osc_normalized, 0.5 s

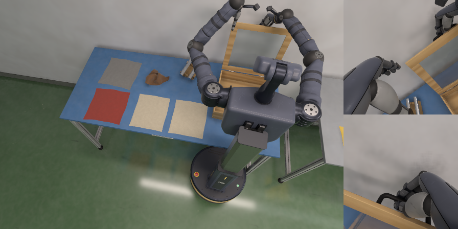R 752 12 1318, -5 41 -91, 100 3 -4, 0, tips 15 43 125, 21 52 125, 5 47 124, -12 47 121, -28 51 108. L 578 196 1461, 0 0 -100, -100 0 0, 96, tips 15 12 123, 21 -106 124, 4 -106 125, -13 -107 122, -28 -104 102. Base. Camera -558 229 2341, 44 16 -88, 27 -96 -4

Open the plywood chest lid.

[-0.024, 0.002, 0.017, -0.002, 0.013, 0.006, 1.00, 0.000, 0.000, 0.000, 0.000, 0.000, 0.000, 0.000, 0.000, 0.000, 0.000, 0.000, 0.000, 0.000, 0.000, 0.000, 0.000, 0.000, 0.000, 0.000, 0.000, 0.000, -1.00, 0.000, 0.000, 0.000, 0.000, 0.000, 0.000, 0.000, 0.000, 0.000, 0.000, 0.000, 0.000, 0.000, 0.000, 0.000, 0.000, 0.000, 0.000]
